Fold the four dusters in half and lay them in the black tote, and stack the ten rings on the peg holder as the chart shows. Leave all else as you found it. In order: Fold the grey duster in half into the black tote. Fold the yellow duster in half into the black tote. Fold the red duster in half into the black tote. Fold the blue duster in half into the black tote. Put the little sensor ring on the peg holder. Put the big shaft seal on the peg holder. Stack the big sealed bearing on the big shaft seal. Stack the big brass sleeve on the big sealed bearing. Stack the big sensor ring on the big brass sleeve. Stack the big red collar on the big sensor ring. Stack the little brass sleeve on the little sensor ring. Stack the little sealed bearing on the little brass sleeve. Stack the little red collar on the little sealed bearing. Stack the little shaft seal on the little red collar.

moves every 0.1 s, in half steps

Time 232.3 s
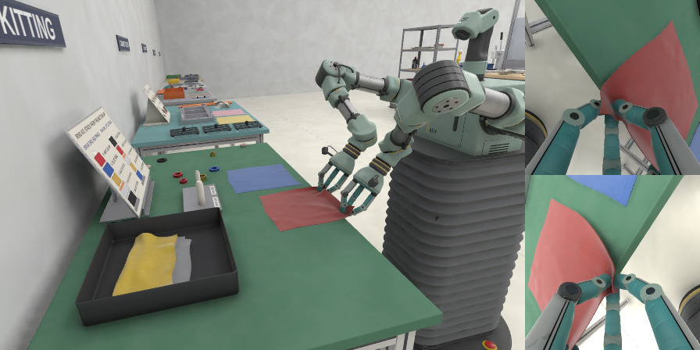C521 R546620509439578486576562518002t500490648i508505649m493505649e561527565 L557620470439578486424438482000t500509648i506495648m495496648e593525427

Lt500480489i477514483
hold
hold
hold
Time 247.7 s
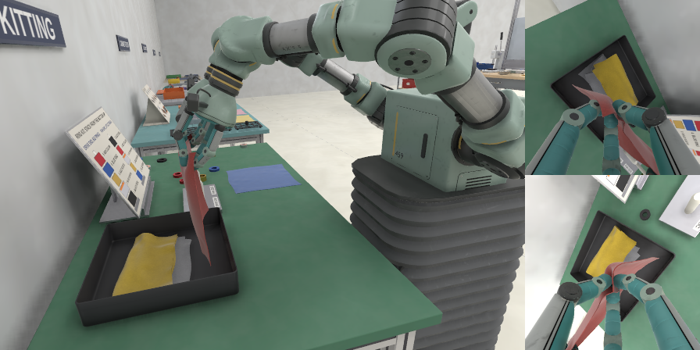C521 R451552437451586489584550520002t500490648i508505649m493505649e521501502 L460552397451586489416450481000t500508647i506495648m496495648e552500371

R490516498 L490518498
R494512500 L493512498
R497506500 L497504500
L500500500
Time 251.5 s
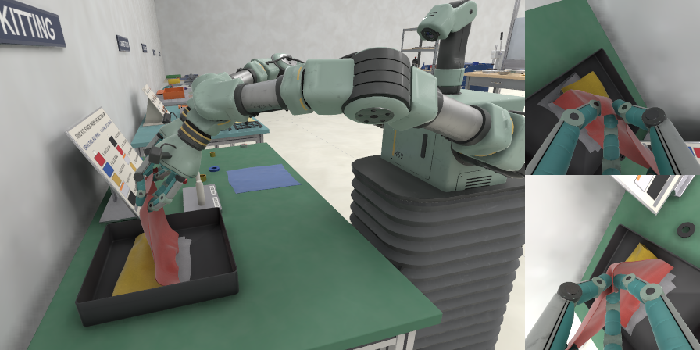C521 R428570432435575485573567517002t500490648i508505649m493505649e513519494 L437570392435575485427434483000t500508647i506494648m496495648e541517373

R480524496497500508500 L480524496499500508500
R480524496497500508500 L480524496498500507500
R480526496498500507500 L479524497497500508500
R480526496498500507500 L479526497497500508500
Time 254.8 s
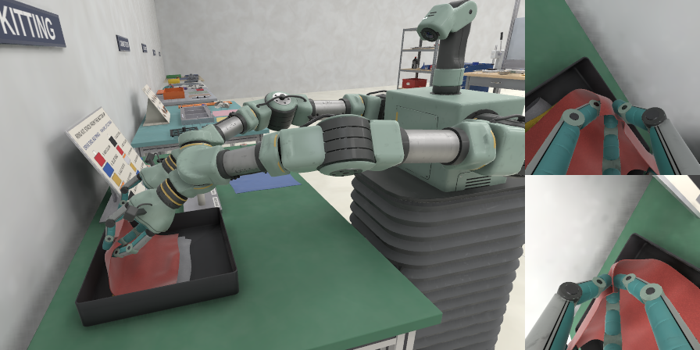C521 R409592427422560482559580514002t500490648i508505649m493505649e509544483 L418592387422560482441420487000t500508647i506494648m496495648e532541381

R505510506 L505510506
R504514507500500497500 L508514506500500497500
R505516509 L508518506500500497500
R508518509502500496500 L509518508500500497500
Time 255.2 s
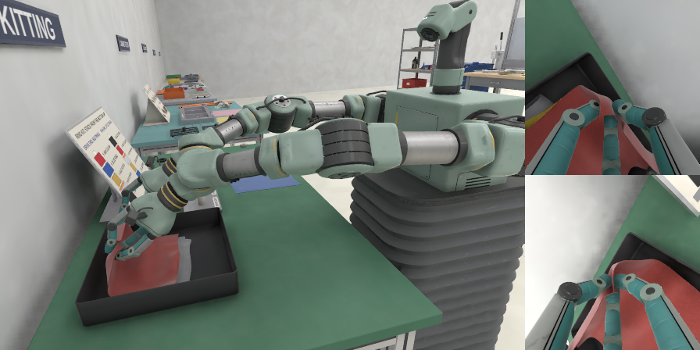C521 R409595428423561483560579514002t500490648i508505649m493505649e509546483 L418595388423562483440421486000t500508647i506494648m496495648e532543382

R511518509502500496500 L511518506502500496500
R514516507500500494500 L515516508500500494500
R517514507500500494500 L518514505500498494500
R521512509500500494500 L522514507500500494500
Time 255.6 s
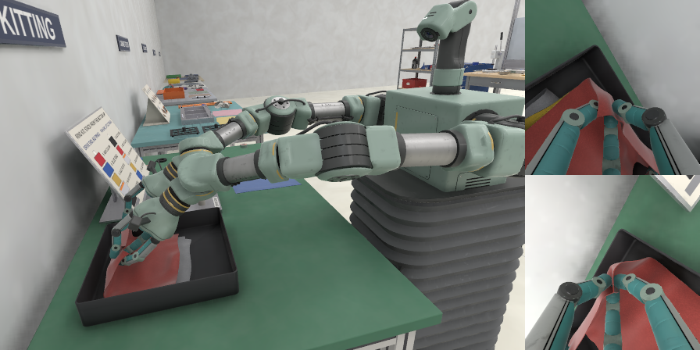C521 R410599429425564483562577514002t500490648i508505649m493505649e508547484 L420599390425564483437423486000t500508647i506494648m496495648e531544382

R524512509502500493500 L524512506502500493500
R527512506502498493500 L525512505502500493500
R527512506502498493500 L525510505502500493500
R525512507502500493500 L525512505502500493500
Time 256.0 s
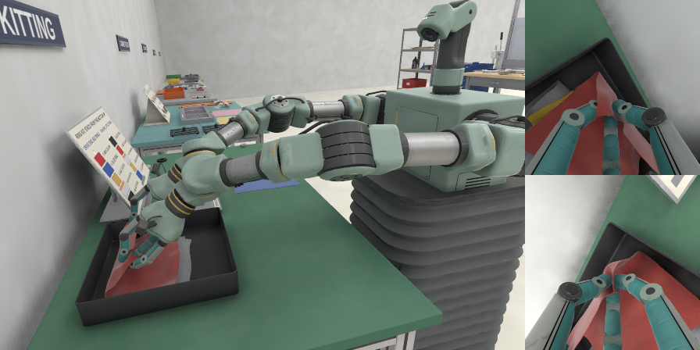C521 R413602430428567483566574516002t500490648i508505649m493505649e508545487 L424602390428567484434426485000t500508647i506494648m496495648e532543380

R525512507502500493500 L524512506502500493500
R527512506501500492500 L525514505502500493500
R527512506502500493500 L525512505502500493500
R527512506502500493500 L525512505501500492500
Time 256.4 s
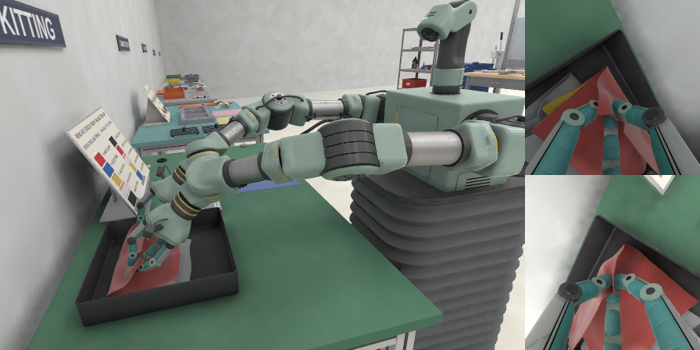C521 R417605431431571484569570516002t500490648i508505649m493505649e507544489 L427605391431571485431429484000t500508647i506494648m496495648e533542378

R525510507502500493500 L527510506501500492500
R525510507502500493500 L527510506502500493500
R527510506502500493500 L527510506502500493500e500500500
R527510506502500493500 L527510506502500493500e500496503
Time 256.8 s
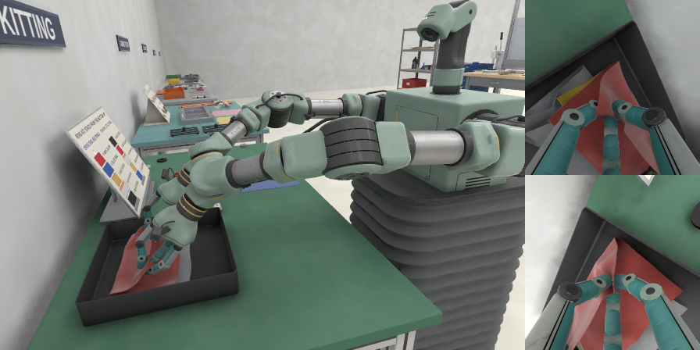C521 R421607432435574485572567517002t500490648i508505649m493505649e507543491 L432607392435574485428433483000t500508647i506494648m496495648e533541376

R525510507502500493500 L527510506502500493500e498500501
R526510509501500492500 L527510506502500493500
R528512508501500492500 L527512506502500493500
R527512506502500493500 L525512505502500493500
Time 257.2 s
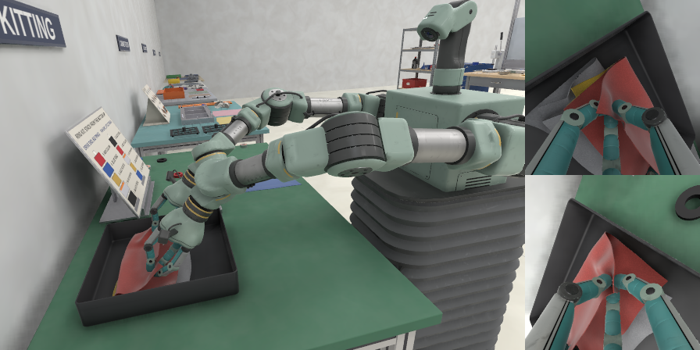C521 R426610433438577485575563518002t500490648i508505649m493505649e507542493 L436610393438577486425437483000t500508647i506494648m496495648e534539375

R525510505502500493500 L525510505502500493500
R522508504 L522508504502500493500
R521506506500500494500 L521506506500500494500
R515504505502500496500 L517504504
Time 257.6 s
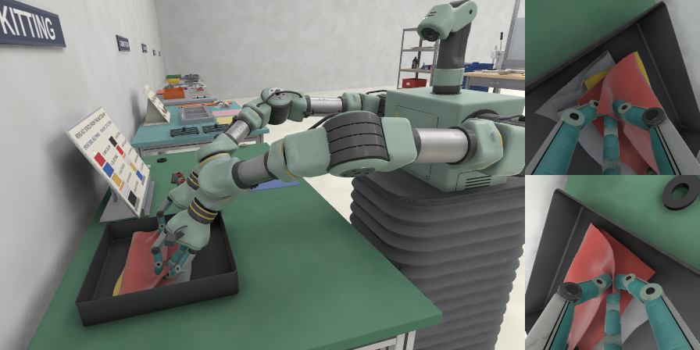C521 R430612434441580486578560518002t500490648i508505649m493505649e507541494 L439612394441580487422440482000t500508647i506494648m496495648e534539374

R512502505 L514502504500500497500
L508500501
hold
hold
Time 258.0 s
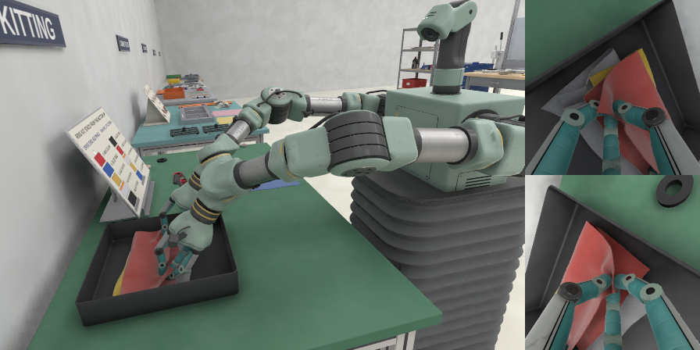C521 R431613434442581487578559518002t500490648i508505649m493505649e507541495 L441613394442581487421441482000t500508647i506495648m496495648e535539374

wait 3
R503496500 L503496500
R500496500
L501496502
hold
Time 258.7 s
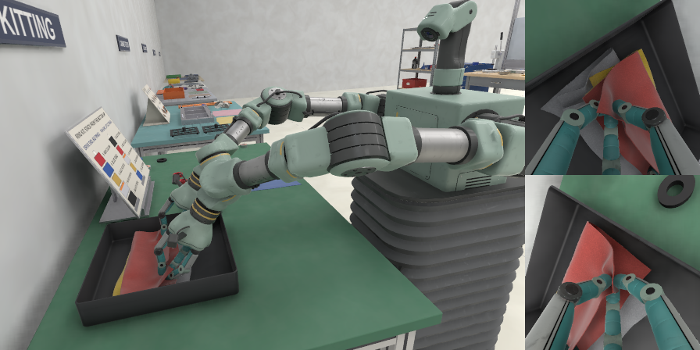C521 R430613434442581487578559518002t500490648i508505649m493505649e507541494 L441613394442581487421441482000t500508647i506495648m496495648e535539374

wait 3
Lt500481489
Rt500514491i482489486m519488486 Lt500487492i484511487m515511487
Rt500499496i498498494m502498494 Lt500503497i500502495m499502495
R504496502t500486499i512507498m487507498 Lt500516499i514494499m484493499
Rt500483500i515509499m484509499 Lt500518500i517492500m481492500
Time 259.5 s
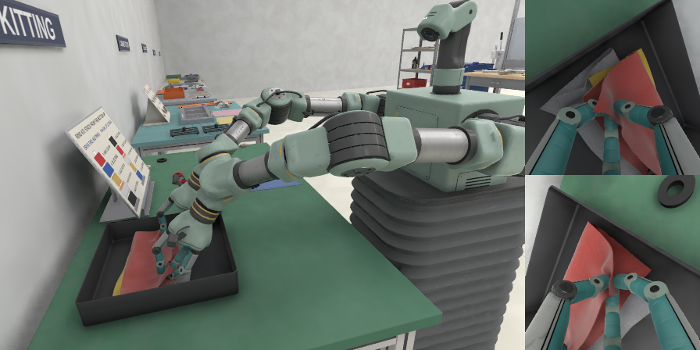C521 R430613434442581487578559518007t500487645i510505645m491505646e507541494 L440613394442581487421441482006t500513646i509494645m492495645e534539374

Rt500485501i515509501m484509500 Lt500515501i516492502m483491502
Rt500494500i508504501m492505500 Lt500506501i508496501m492496501
Rt500499500i503501500m497502500 Lt500501500
hold
hold
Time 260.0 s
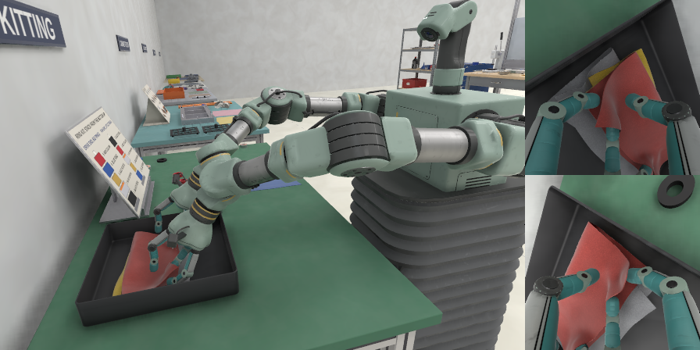C521 R430613434442581487578559518038t500473647i523513646m477514646e507541494 L440613394442581487421441482037t500527647i523487647m477487647e534539374

R504496502 L506494500
R504494502
R504492502 L506492500
R506492500
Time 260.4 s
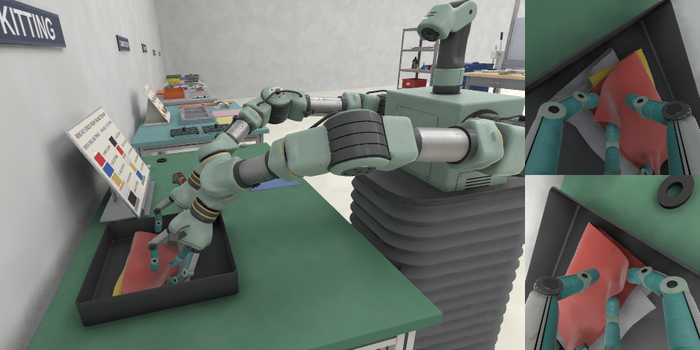C521 R430612434442581487578559518038t500473647i523513646m477514646e507541495 L441612394442581487421441482037t500527646i523487647m477487647e535538374

L504492502
R507494502 L506492500
R508492503e501496492 L508492501
R511490504500500497500 L511492501
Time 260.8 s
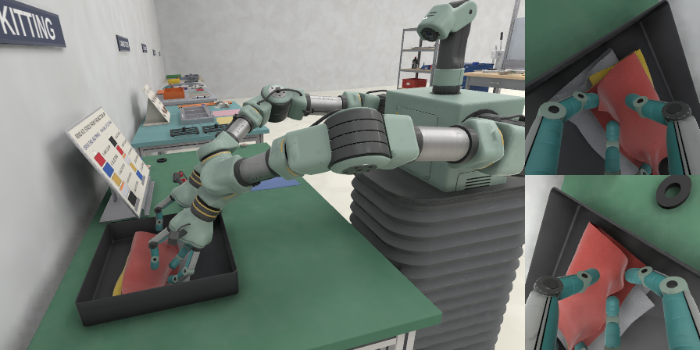C521 R431611434442581487578559519038t500473647i523513646m477514646e507540495 L441611394442581487421441482037t500527646i523487647m477487647e535537373

R514490504 L514492504500500497500
R517490504 L517490504
R518490505500500497500 L520490504500500497500
R521490506 L520490504500500497500
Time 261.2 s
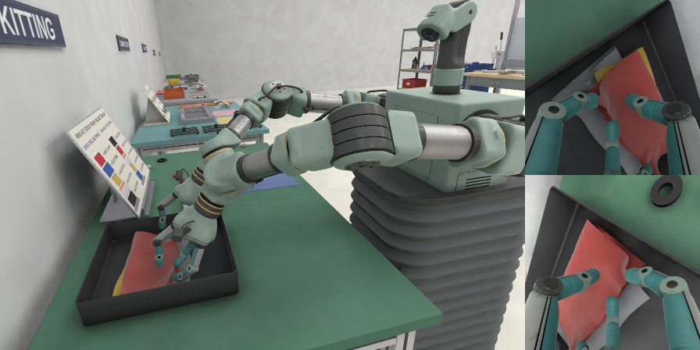C521 R434610435444582487580558519038t500473647i523513646m477514646e507537496 L444610395444582487420442482037t500527646i523487647m477487647e536535372

R521490506502500496500 L520488504500500497500
R520490504 L521490506502500496500
R520488504502502496500 L521490506
R520484504 L520486504502500496500
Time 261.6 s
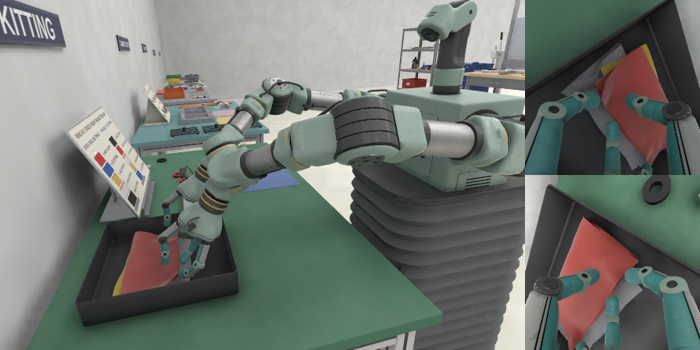C521 R437609436446583488581556519038t500473647i523513646m477514646e507535497 L447609396446583488419444481037t500527646i523487647m477487647e537533371

R520480504500500494500 L517478504500500494500
R517472504500500494500 L514470504500500494500
R514464504500500494500 L512464505500500494500
R511456504502500493500 L510456502502500493500
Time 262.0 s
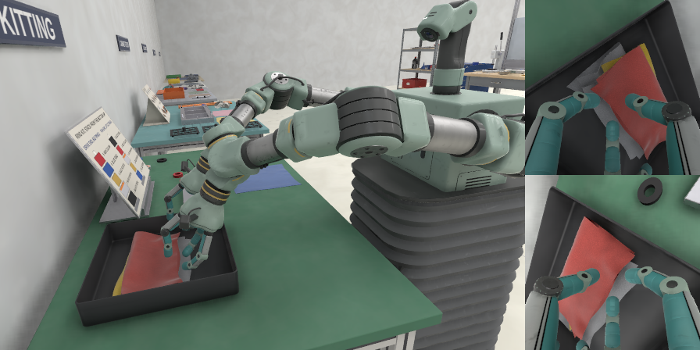C521 R439604436448585488583553519038t500473647i523513646m477514646e508531498 L449604396448585488417447481037t500527646i523487647m477487647e538530370

R511450504502500493500 L508448501502498493500
R510444502502500493500 L508446501502500493500
R510444502502500493500 L507444502502500493500
R507448502502500493500 L506448500502500493500
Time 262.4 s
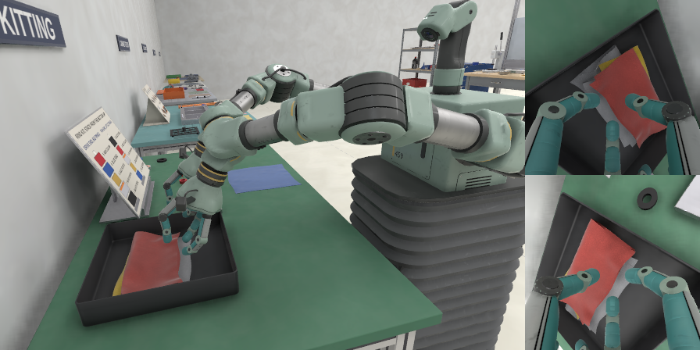C521 R441594436452587489585549519038t500473647i523513646m477514646e510526499 L450594396453587489415451480037t500527646i523487647m477487647e539525371

R507456502502500493500 L504456502502500493500
R507466502500500494500 L504466502500500494500
R507474502 L504474502
R504484502500500497500 L504482502
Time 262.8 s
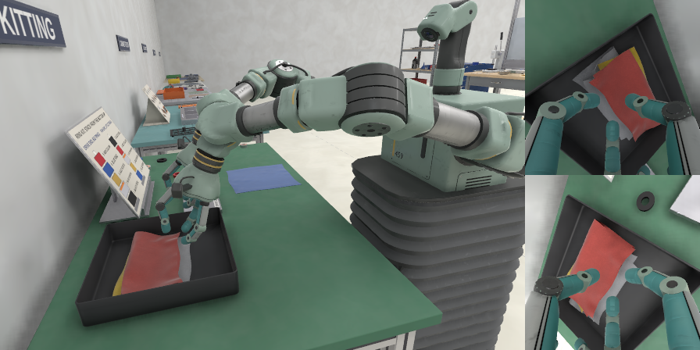C521 R442589437455589489587546520038t500473647i523513646m477514646e511523498 L451589396455589490413454480037t500527646i523487647m477487647e540522372

hold
hold
hold
hold
R511498504500500497500t500497500i502502500m498501500 L513498502502500496500t500503500i502498500m498498500
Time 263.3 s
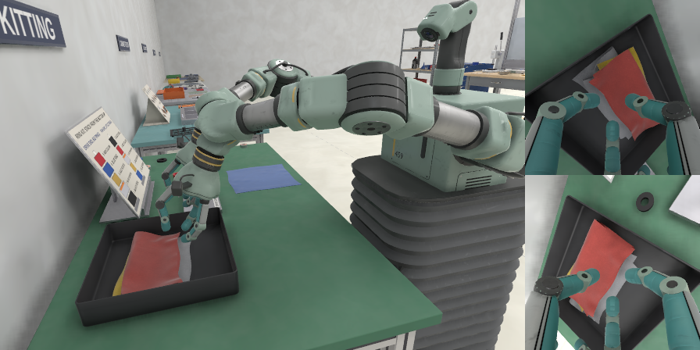C521 R442588437456589490587545520038t500473647i523513646m477514646e511522498 L451588397456589490413454480037t500527646i523487647m477487647e540521372

R521498506502500493500t500489500i510506500m490505500 L521498506502500490500t500511500i509494500m491494500
R533496511504500489500t500481500i517510500m483509500 L533498508504500486500t500519500i516490500m484490500
R542498514504500483500t500476500i521513500m479512500 L542498511504500483500t500524500i521488500m479488500
R553498518504500478500t500478500i520512500m480512500 L554500514504500478500t500522500i521488500m479488500
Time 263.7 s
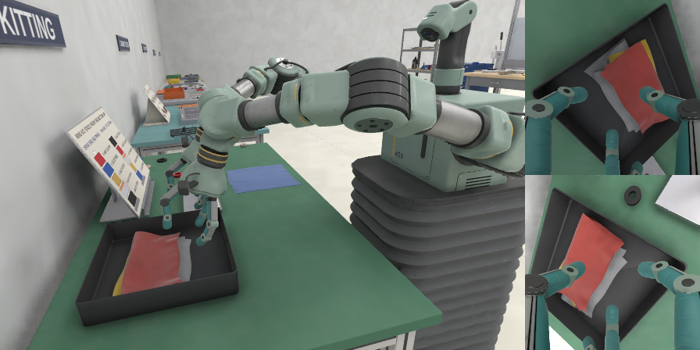C521 R448588439464593491591537520082t500450647i542524647m458524647e511521499 L457588398464593492410463479081t500550647i541476647m459476647e541520372

R561502518506500473500 L561500516506500473500
R565504520508500472500 L567504516506500471500i507496499
R565506520508500472500 L567506516506500471500
R564508519506500473500 L564510516506500473500
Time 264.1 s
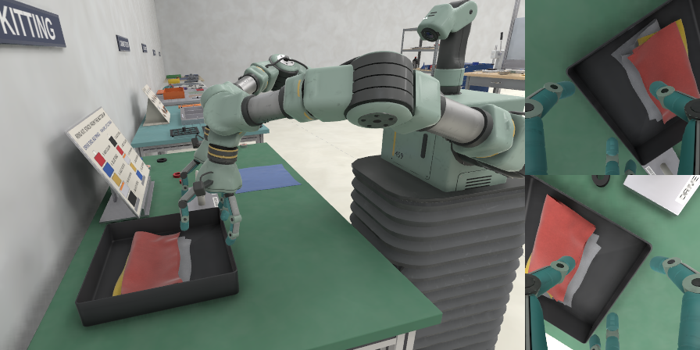C521 R460590442480598496595520522103t500440647i551530646m449530647e512519501 L469590401481598495404480478103t500559647i551470647m448470647e542518371

R563512517506500473500 L561512516506500473500
R561516516506500476500 L560516514506500476500
R560520514506500479500 L560520514504500478500
R560522514506500479500 L560522514504500478500
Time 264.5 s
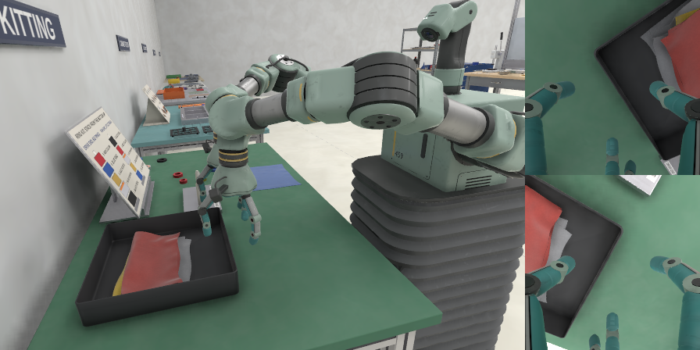C521 R471593445495600499597505522103t500440647i552530646m448530647e512519504 L480593404496600499403496478103t500559647i551470646m448470647e542518369

R557520514506500479500 L559520513506500479500
R552518513504500480500 L552518511505500482500
R545516512504500483500 L545514509502500485500
R533512508502500487500 L535510509502500487500
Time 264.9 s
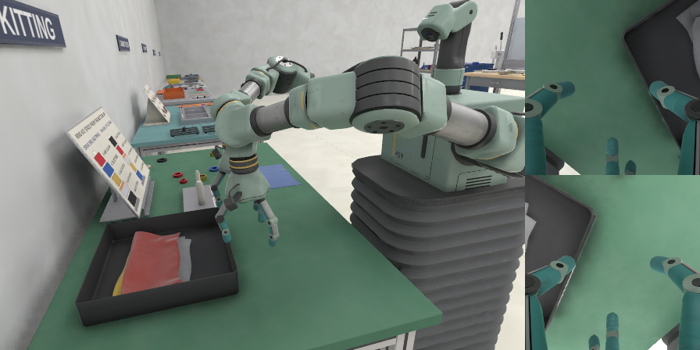C521 R480597447507600502597493522103t500440647i552530646m448530647e511520505 L489597406507600501403507478103t500559647i551470646m448470647e543520367

R525508505502500490500 L525508507502500490500
R517502504 L515504502
L508500501
hold
